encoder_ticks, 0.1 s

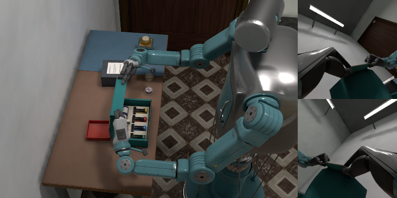R joints 36 9 -8 61 123 -71 -95, 557 -69 1054, 28 92 -27, 9 26 96, 0, tips 15 38 124, 17 51 126, 6 45 63. L joints 34 12 -6 63 124 -72 -94, 554 97 1054, 30 -91 -28, -10 26 -96, 0, tips 15 -39 125, 16 -52 126, 6 -45 62. Torso joints 369. Base. Camera 349 962 2213, 6 -63 -77, -100 -9 0
2457,2150,1962,2741,3451,1236,966,0,15,38,124,17,51,126,6,45,63,2435,2179,1985,2768,3461,1231,979,0,15,-39,125,16,-52,126,6,-45,62,369,0,0,2048

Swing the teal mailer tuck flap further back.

2461,2151,1963,2735,3451,1233,964,0,15,52,119,18,37,120,6,45,63,2436,2179,1985,2768,3460,1231,978,0,16,-53,119,19,-36,120,6,-45,62,369,0,0,2048
